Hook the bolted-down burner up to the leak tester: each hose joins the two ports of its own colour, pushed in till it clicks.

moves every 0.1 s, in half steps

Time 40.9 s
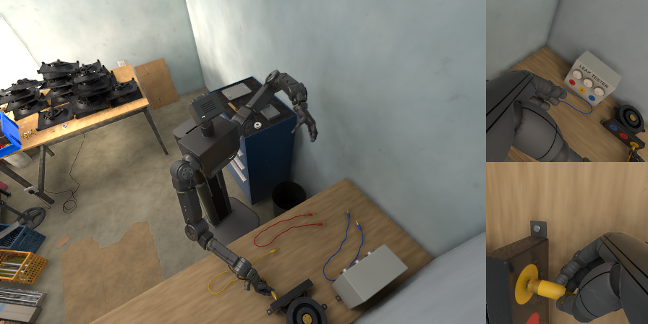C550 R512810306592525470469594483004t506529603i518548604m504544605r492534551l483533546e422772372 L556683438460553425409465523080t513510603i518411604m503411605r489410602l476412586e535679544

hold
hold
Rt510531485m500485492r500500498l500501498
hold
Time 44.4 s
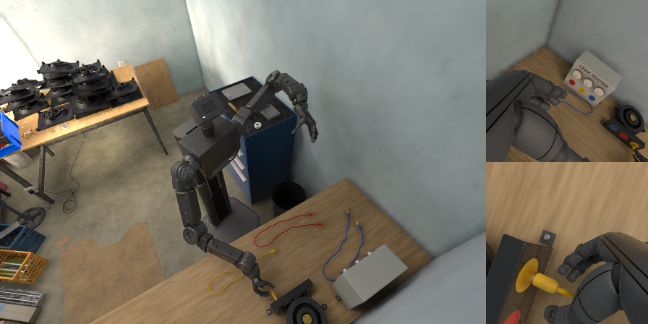C550 R510805308583552482446572457036t513515604i520563605m505563605r492533555l482532550e422767365 L556683437460554425409465523080t513510603i518411604m503411605r489410602l476412586e535679544

R483452518479466517500
R473454518477462507500
R463462519473460502500
R457466516472458498500
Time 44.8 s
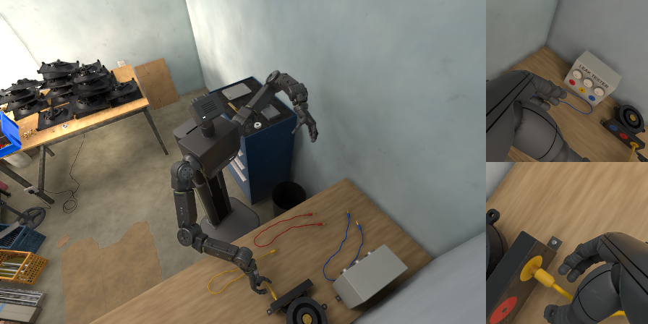C550 R506798311582557491451561437035t513516604i520563605m505563605r492533556l482532550e414765363 L556683437460554425409464523080t513510603i518411604m503411605r489410602l476412586e535680544

R455472514472458500500
R454476511471458502500e419472486
R454480509471460504500
R454486509471460506500
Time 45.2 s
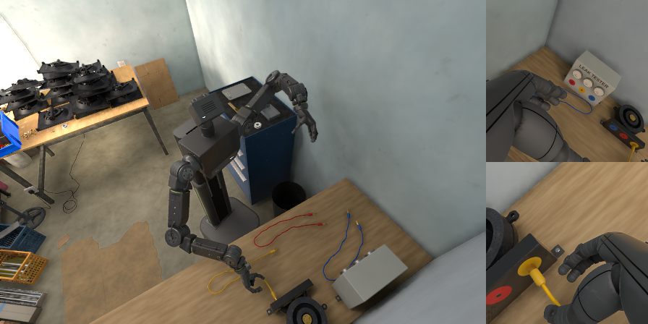C550 R499794313582557501468549419035t513516604i520563605m505563605r492533556l482532550e401762361 L556683437460554425409465523080t513510603i518411604m503411605r489410602l476412586e535679544

R456494510473460508500
R458502508472460510500
R463510507476464511500
R471514506480470509500
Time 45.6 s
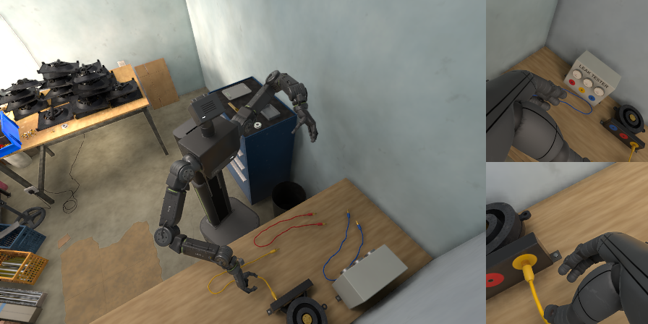C550 R493794314579561509483535408035t513516604i520563605m505563605r492533556l482532550e391756360 L556683437460554425409465523080t513510603i518411604m503411605r489410602l476412586e535679544

R479514505487480508500
R488508502
hold
hold
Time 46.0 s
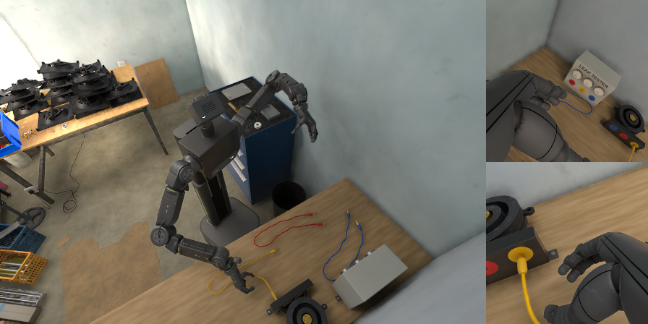C550 R490796315575565513492528404035t513516604i520563605m505563605r492533556l482532550e388755359 L556683437460554425409465523080t513510603i518411604m503411605r489410602l476412586e535679544

R498500502
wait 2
B501500505
B503500513
B505500522
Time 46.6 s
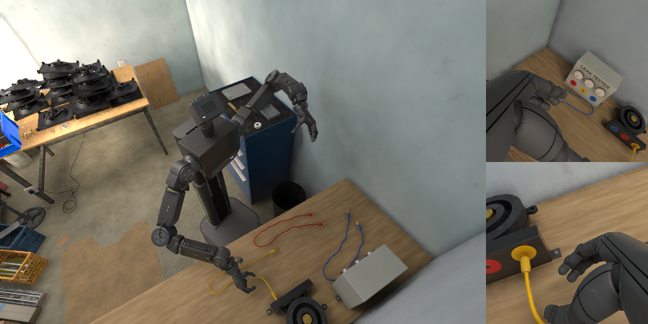C550 R492796316575565514494528404035t513516604i520563605m505563605r492533556l482532550e390755358 L557683439462554425409465521080t513510603i518411604m503411605r489410602l476412586e534679545

B507501531
B508501540
B510502549
B512502556
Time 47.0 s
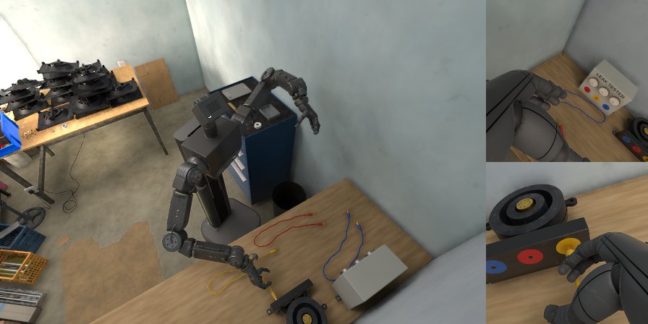C550 R512796321572565523505528404035t513516604i520563605m505563605r492533556l482532550e406755352 L562683451470554421407465511080t513510603i518411604m503411605r489410602l476412586e527679554

B514502562
B514502568
B515502573
B516502577
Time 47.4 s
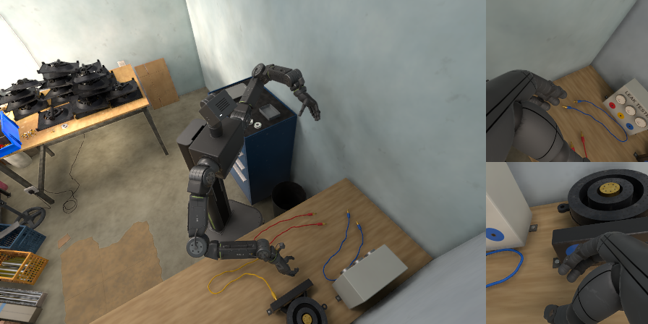C550 R545796336566565536524528407035t513516604i520563605m505563605r492533556l482532550e435755345 L569683473487554417407465492080t513510603i518411604m503411605r489410602l476412586e514679568

B517502580
B517503582
B518503583
B518503582
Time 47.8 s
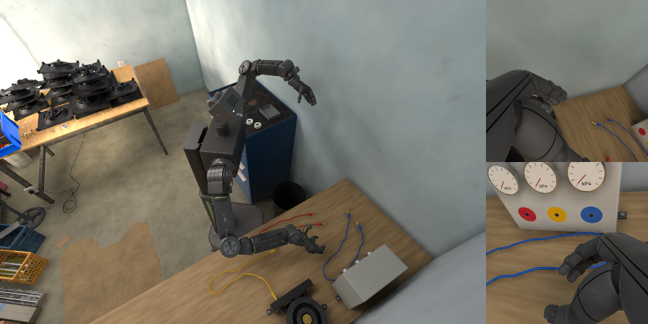C550 R581796363556565551546528415035t513516604i520563605m505563605r492533556l482532550e471755345 L570683501507554416412465470080t513510603i518411604m503411605r489410602l476412586e494679580

B517503581
B516503578
B516502574
B515502570
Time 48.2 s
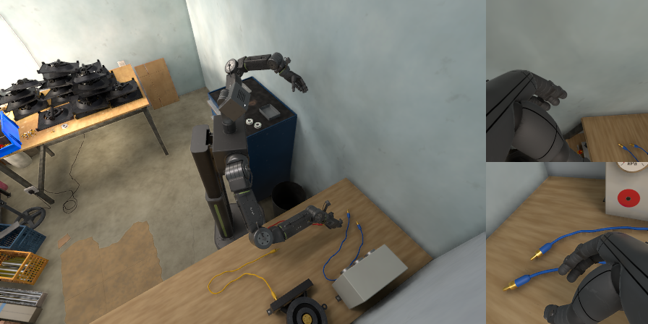C550 R605796392544565562562528427035t513516604i520563605m505563605r492533556l482532550e505755353 L566683525525554419420465452080t513510603i518411604m503411605r489410602l476412586e473680587

B514502565
B512502558
B511501550
B509501543
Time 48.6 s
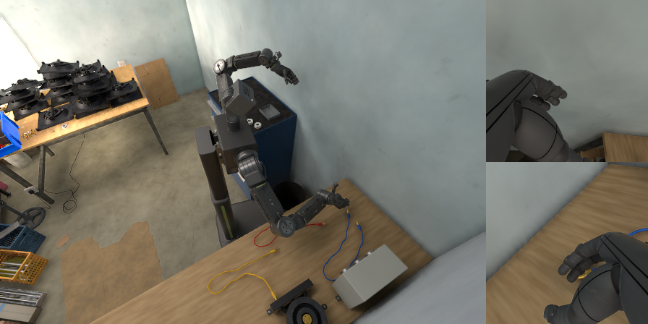C550 R622796425530565569576528441035t513516604i520563605m505563605r492533556l482532550e529755364 L557683548540554426431464437080t513510603i518411604m503411605r489410602l476412586e456679589

B507501535
B505500526
B503500516
B502500507
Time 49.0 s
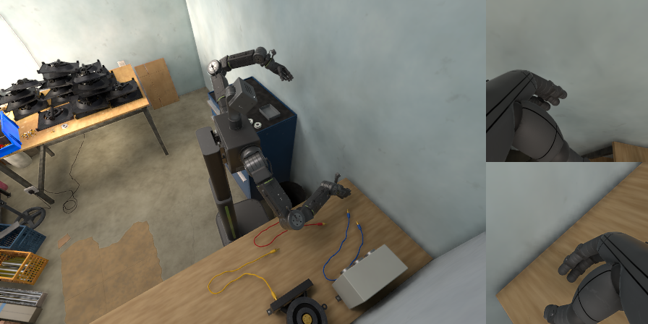C550 R627796439525565572580528447035t513516604i520563605m505563605r492533556l482532550e540755371 L552683556546554429437465431080t513510603i518411604m503411605r489410602l476412586e448680588

hold
hold
hold
hold
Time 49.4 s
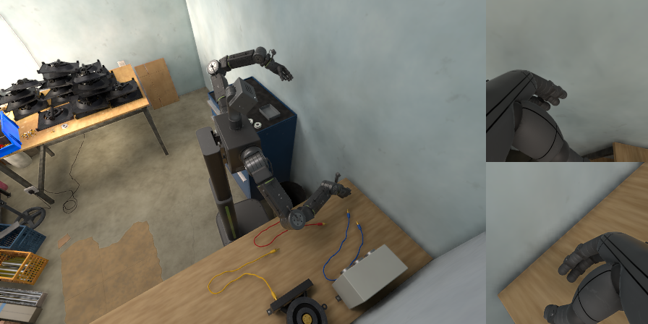C550 R627796439524565572581528448035t513516604i520563605m505563605r492533556l482532550e540755371 L552683556547554430437465431080t513510603i518411604m503411605r489410602l476412586e448679588

R497484477494496497500
R497470453487490494500
R498466421477482490500
R497476398472476488500
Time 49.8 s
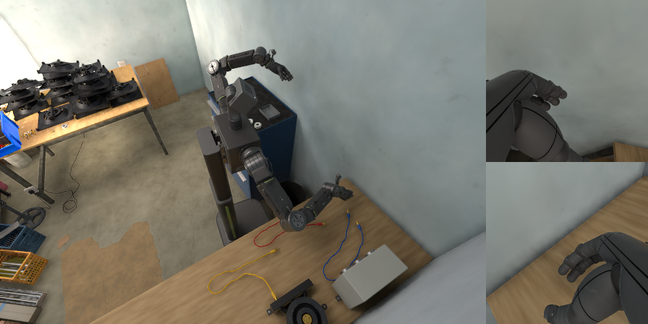C550 R627793431522570568585521451035t513516604i520563605m505563605r492533556l482532550e539749366 L552683556547554430437465431080t513510603i518411604m503411605r489410602l476412586e448679588

R498500380468472485500
R497522374466470483500
R498544380466470483500
R498558393468472481500
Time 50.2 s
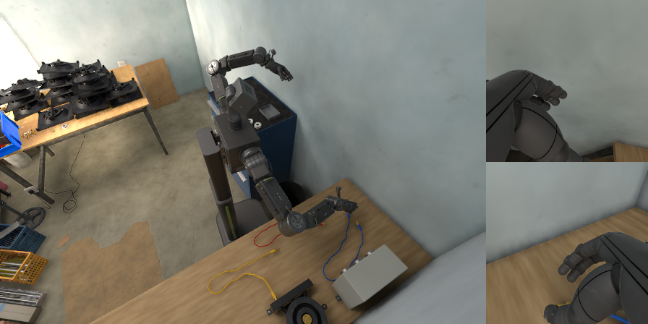C550 R627796413519579559592506462035t513516604i520563605m505563605r492533556l482532550e536737358 L552683556547554430437465431080t513510603i518411604m503411605r489410602l476412586e448679588

R497560415474478484500
R495556439480482487500
R495538463487490492500
R497520481493494495500
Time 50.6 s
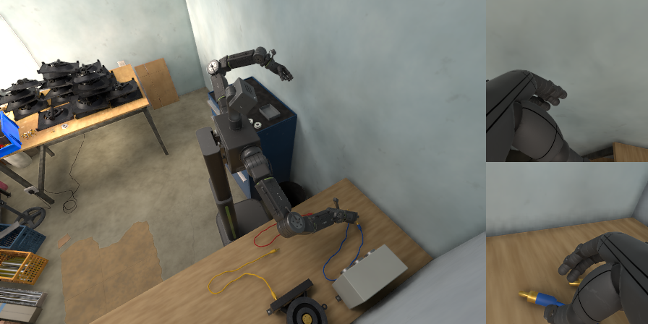C550 R627806401520584550596494473035t513516604i520563605m505563605r492533556l482532550e535737357 L552683556547554430437465431080t513510603i518411604m503411605r489410602l476412586e448679588

hold
R498500500
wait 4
R500498502
hold
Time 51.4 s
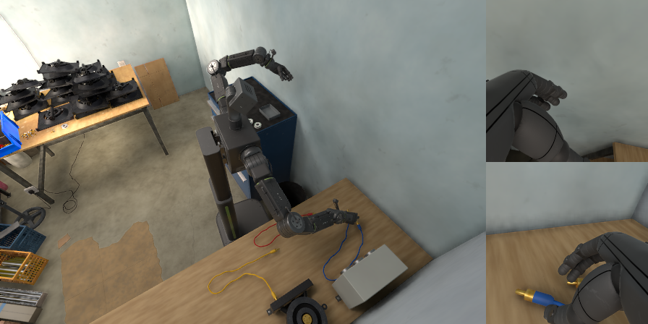C550 R627806400520585549596493473035t513516604i520563605m505563605r492533556l482532550e535737357 L552683556547554430437465431080t513510603i518411604m503411605r489410602l476412586e448679588

hold
hold
hold
R505506509490498502500t500501500i500499500m500499500
R510514516479496505500t500506499i500497499m500497499r500500499l501501499
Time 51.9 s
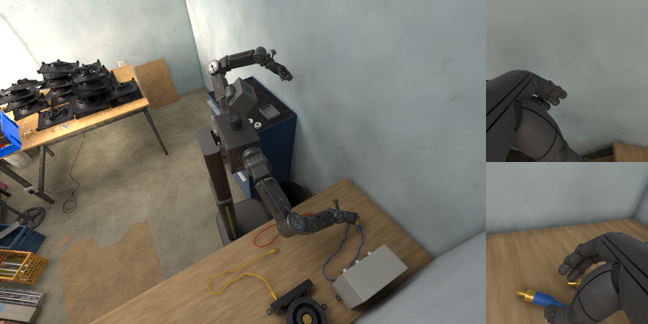C550 R627806401520585549596493474035t513516604i520563605m505563605r492533556l482532550e535738357 L552683556547554430437465431080t513510603i518411604m503411605r489410602l476412586e448679588

R517524523469494505500t500502500i500498500m500498500r500501500l501500500
R520528525465492507500t500503500i500498500m500498500
R520536525462490508500t500508499i500495500m500495499r500500499l500500499
R518540525462490508500t500501500i500499500m500499500r500499500l499500500
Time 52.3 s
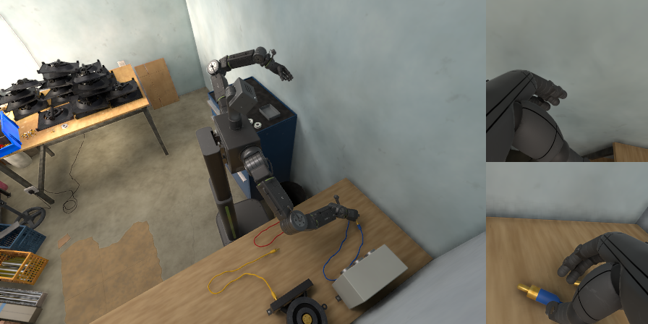C550 R630811404514593533597493479027t513521604i520560605m505560605r492534555l482533550e539743363 L552683556547554430437465431080t513510603i518411604m503411605r489410602l476412586e448679588

R513540520467492507500t500507499i500496499m500496499r500500499l500500499
R508538513475496504500t500496501i500501500m500501501r500500501l500500501e525524534
R505532509e517518525
R501526504494498501500e509514518
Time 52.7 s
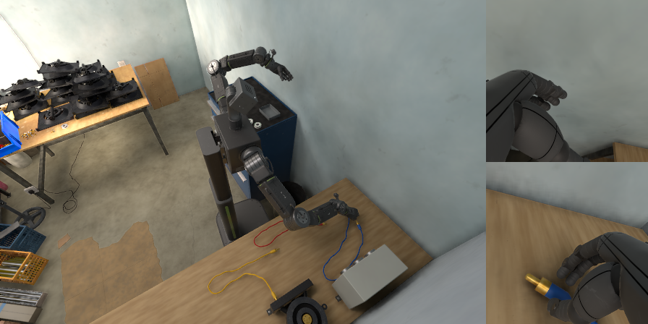C550 R632818406510598518598493483025t513521604i520558605m505559605r492534555l482533550e544747368 L552683556547554430437465431080t513510603i518411604m503411605r489410602l476412586e448679588

hold
hold
hold
hold
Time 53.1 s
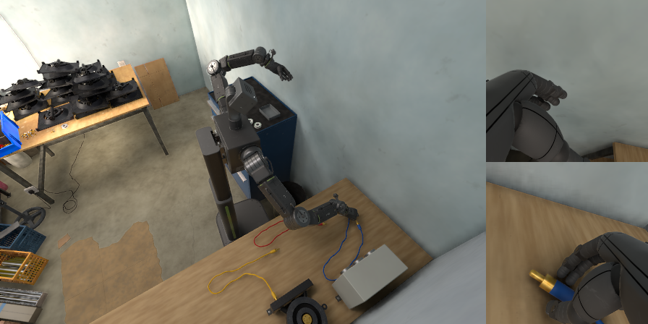C550 R632820406509598517599493484026t513520604i520559605m505559605r492534556l482533550e544748369 L552683556547554430437465431080t513510603i518411604m503411605r489410602l476412586e448679588

R498502500500498500500t500503500i500498500m500497500
Rt500505500i500496500m500495500
Rm500495500
R498502498t500505500i500496500m500494500
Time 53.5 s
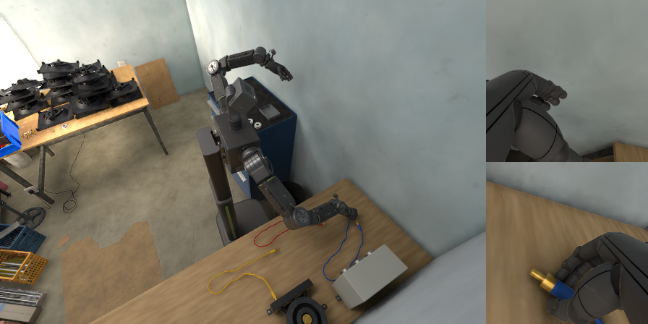C550 R632820406509598517599493485021t513522605i520556605m505555605r492534556l482533550e544748369 L552683556547554430437465431080t513510603i518411604m503411605r489410602l476412586e448679588

Rt500505500i500496500m500494500
Rt499505500i500496500m500494500
Rt499506499i500496500m500494499
Rt499501499i500496500m500499499
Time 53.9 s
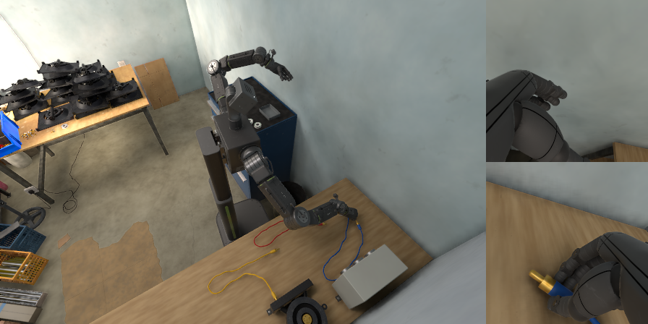C550 R632820406509598517599493485013t513525605i520551605m505550606r492534556l482533550e544748369 L552683556547554430437465431080t513510603i518411604m503411605r489410602l476412586e448679588

Ri500495500
R496502497502498498500t500510497i499497499m500495498r500500499l500500499
R496502497513498494500t501519494i499494497m499491496r500500497l501500498
R495502493526496488500t502526491i498491496m499488495
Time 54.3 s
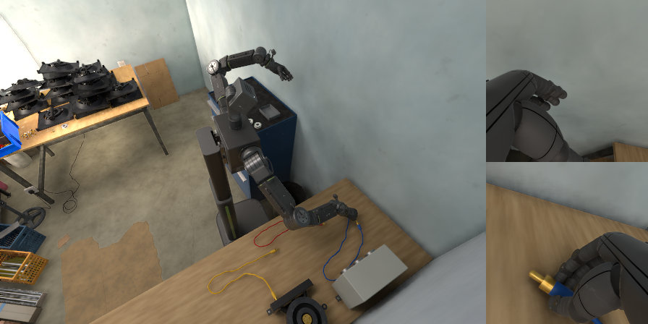C550 R632820406511597521599492486011t513526604i520550605m505549605r492534554l482533549e544748369 L552683556547554430437465431080t513510603i518411604m503411605r489410602l476412586e448679588

R495502491539496484500t502524491l501500498
R495502491543496482500i498490496r500500498l501500498
R495504493547494483500r500500498
R495506495547494483500r500500498l500500498
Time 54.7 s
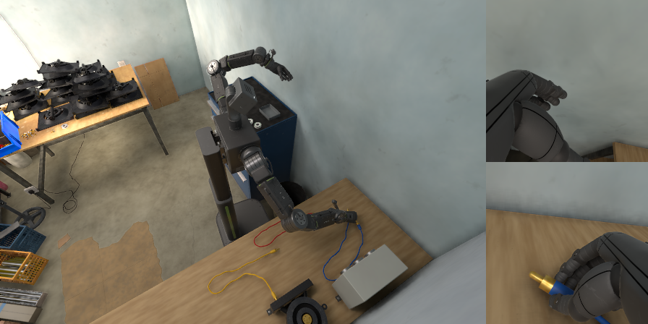C550 R632820406518590540598487486010t513527604i519550605m505549605r492534552l483533547e541748366 L552683556547554430437465431080t513510603i518411604m503411605r489410602l476412586e448679588

R495508495547494481500
R497506495545494481500i499489496r500500498l500500498
R497500495541494484500
R494490497534496489500
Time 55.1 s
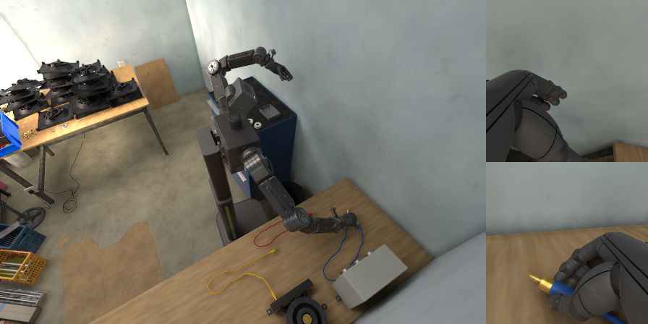C550 R632820406525575562597480486010t514527604i520550605m505549605r492533550l482533545e543746367 L552683556547554430437465431080t513510603i518411604m503411605r489410602l476412586e448679588

R490472499523506495500r500501498l500501499
R484454500512516502500
R480450501505522507500
R480456513503520509500t501520492i498490496m499489495r499501499l500501499
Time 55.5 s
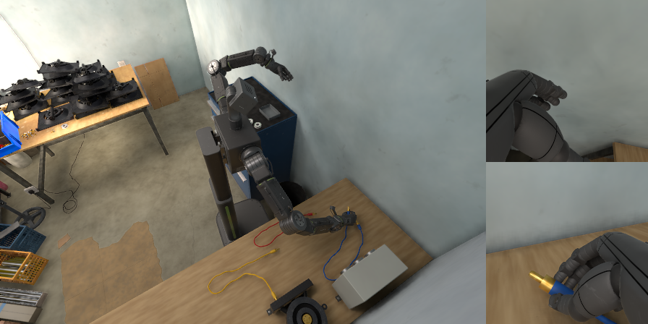C550 R630813406530569566595482476010t513527604i520550605m505550605r492534548l482534544e538746364 L552683556547554430437465431080t513510603i518411604m503411605r489410602l476412586e448679588

R478464509503518509500t501522492i498489496m499488495
R478468499503516509500
R474466482500522510500r500501499l500501499
R465460477502532512500t502523491
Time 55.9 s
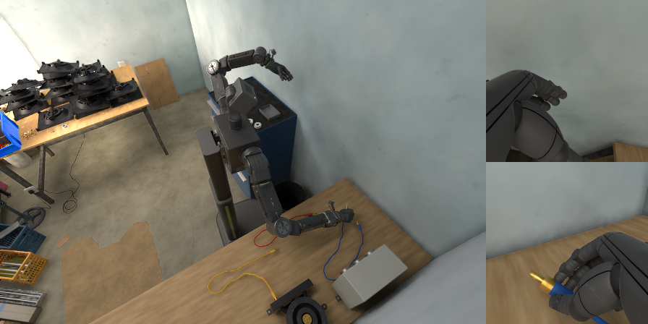C550 R627809407532570564594488467010t513527605i520550605m504549606r491535547l482535543e524759366 L552683556547554430437465431080t513510603i518411604m503411605r489410602l476412586e448679588

R454458471504542517500
R445456465504548517500
R441460463506548517500
R437464462508548517500
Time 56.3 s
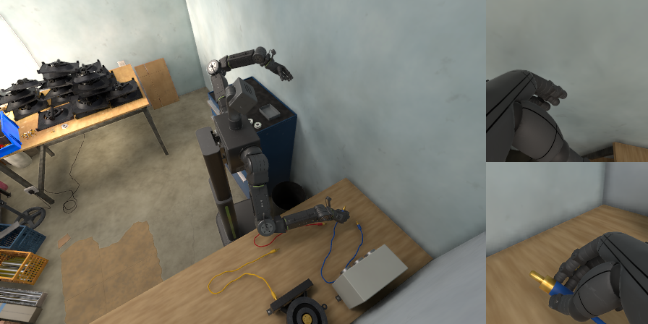C550 R618802402540572557583498444010t513527605i520550605m504549606r492536547l482535543e508772375 L552683556547554430437465431080t513510603i518411604m503411605r489410602l476412586e448679588

R436470458509548518500
R432474453509548518500
R431480449511546518500
R429482447514546516500
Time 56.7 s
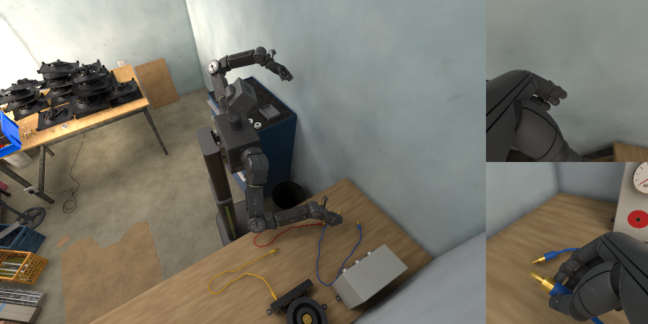C550 R607799394546574549565510425010t513527605i520550605m504549606r492536547l482535543e498777381 L552683556547554430437465431080t513510603i518411604m503411605r489410602l476412586e448679588

R426488442514544516500e447504516
R426490438514544514500e446498508
R425494434516544515500e448496506
R425498432518544513500e450496513
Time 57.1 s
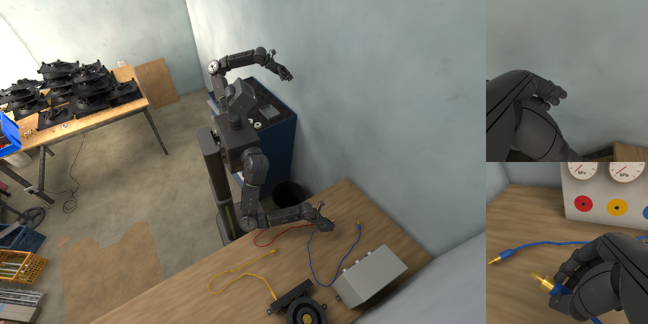C550 R596797385551574544546520413010t513527605i520550605m504549606r492536547l482535543e488777384 L552683556547554430437465431080t513510603i518411604m503411605r489410602l476412586e448679588

R424500430519544511500e451498517
R424504430519544511500e453496519
R424506428519546509500e455496519
R424506428521546509500e455492516
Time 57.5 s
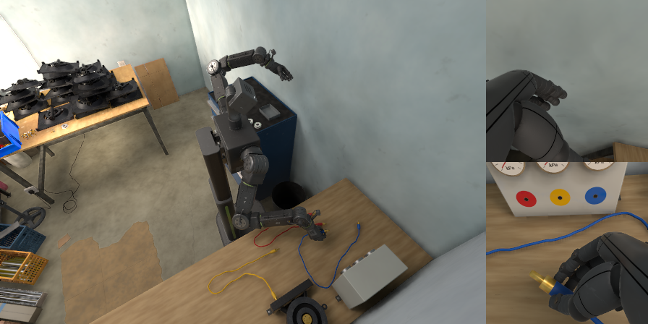C550 R582798371557573537518532407010t513527605i520550605m504549606r492536547l482535543e480776387 L552683556547554430437465431080t513510603i518411604m503411605r489410602l476412586e448679588

R422510428521544507500e452480497
R422510428523544508500e445464478
R422512428521544505500e441452465
R422512428522544503500e443448465
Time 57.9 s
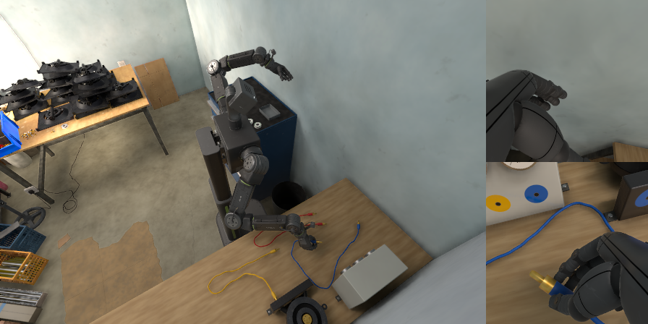C550 R569800359563571531494544411010t513527605i520550605m504549606r492536547l482535543e471771385 L552683556547554430437465431080t513510603i518411604m503411605r489410602l476412586e448679588

R423512432522544503500e450460484
R425512434522544501500e458472500
R426514438522544501500e460470498
R428514441522544499500e460470496
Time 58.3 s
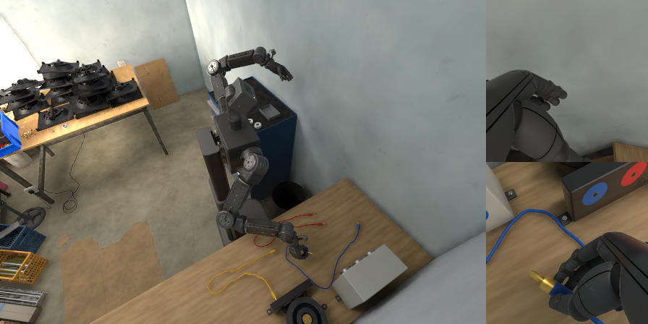C550 R558802349569568524475554420010t513527605i520550605m504549606r492536547l482535543e463766383 L552683556547554430437465431080t513510603i518411604m503411605r489410602l476412586e448679588

R432514443523544497500e461462490
R435514446523544495500e466470495
R441514451523544495500e475482504
R446516453521544493500e483498516
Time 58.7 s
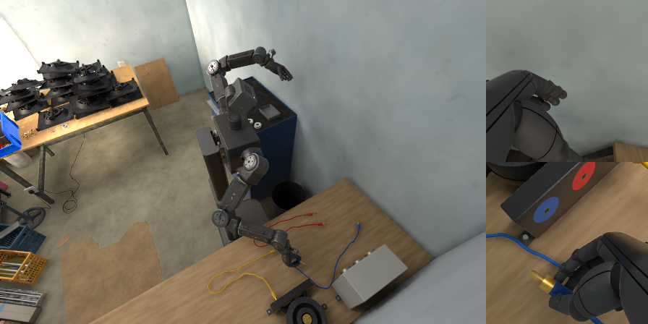C550 R547804339576564514456566438010t513527605i520550605m504549606r492536547l482535543e457761382 L552683556547554430437465431080t513510603i518411604m503411605r489410602l476412586e448679588

R454516457522544491500
R462516460522544491500
R469516463520542489500t501523491i498489495m501489494r500501500
R477516464520540489500
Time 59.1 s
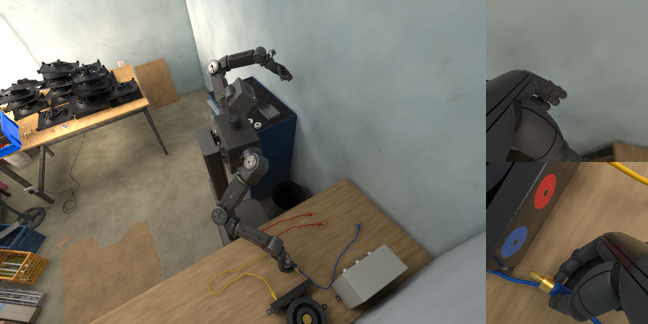C550 R541806332581558502448575459010t513527605i520549605m506549606r492536547l482535543e457762385 L552683556547554430437465431080t513510603i518411604m503411605r489410602l476412586e448679588

R486518470516538488500
R494516473514530490500
R499514480509522493500
Ri498490496m498490495
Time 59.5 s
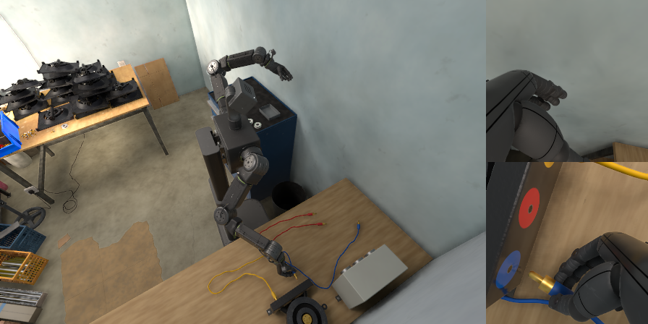C550 R540809328584554493446580473010t513526605i520549604m507549605r492536547l482535543e459765387 L552683556547554430437465431080t513510603i518411604m503411605r489410602l476412586e448679588

R501504494502506498500
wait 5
R500500498
hold
hold
hold
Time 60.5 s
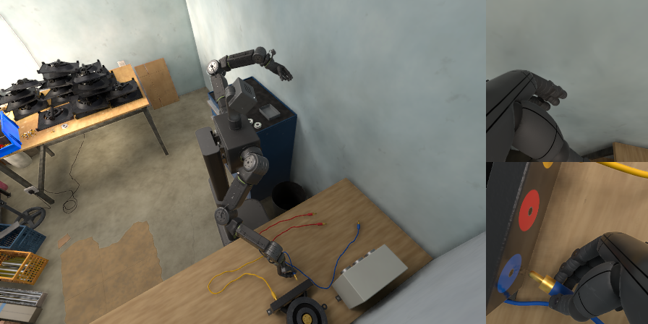C550 R540809327584554492446581475010t513527605i520549605m506549605r492536547l482535543e460766387 L552683556547554430437465431080t513510603i518411604m503411605r489410602l476412586e448679588

R507502491500492500500
R515504484498484500500
R517506478498480500500
R518504476498482500500
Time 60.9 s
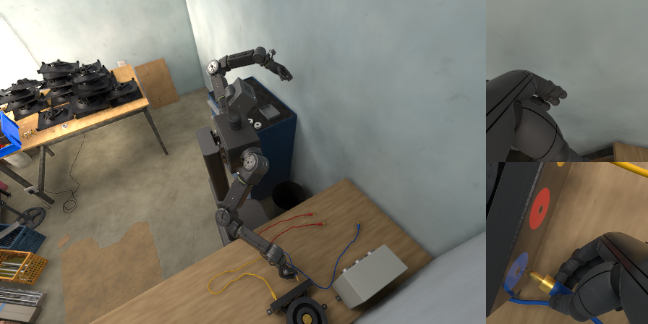C550 R542810325584553497448580471010t513527605i520549605m506549605r492536547l482535543e461765384 L552683556547554430437465431080t513510603i518411604m503411605r489410602l476412586e448679588

R513502478500488500500
R511500479
R506498485
R502496488
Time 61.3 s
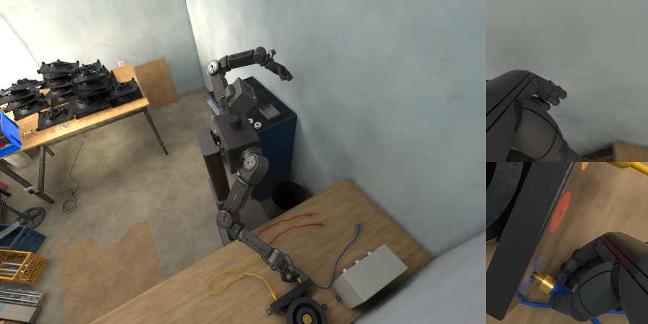C550 R544810322585553502450580468010t513527605i520549605m506549605r492536547l482535543e464764381 L552683556547554430437465431080t513510603i518411604m503411605r489410602l476412586e448679588

R498496490
R498496488
R500496490t503523491m499489495
hold
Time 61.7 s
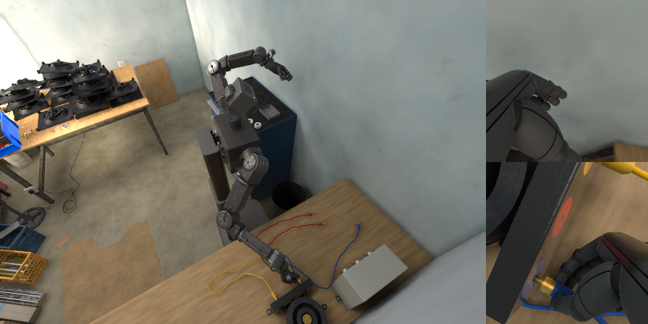C550 R543809321584554502450580468010t511527605i519549605m506549605r492536547l482535543e464764380 L552683556547553430437465431080t513510603i518411604m503411605r489410602l476412586e448679588

hold
hold
R503500496493514495500t505523491
R502500498485528492500
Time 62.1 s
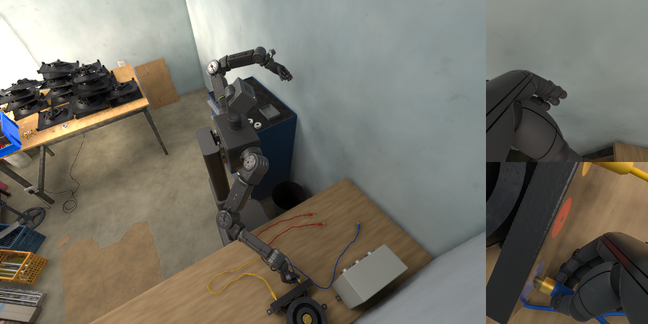C550 R543809321585553498449580469010t512527605i519549605m506549605r492536547l482535543e464764380 L552683556547554430437465431080t513510603i518411604m503411605r489410602l476412586e448679588

R502500500481538489500e497532550
R502500502479542489500
R500500500485532492500
hold
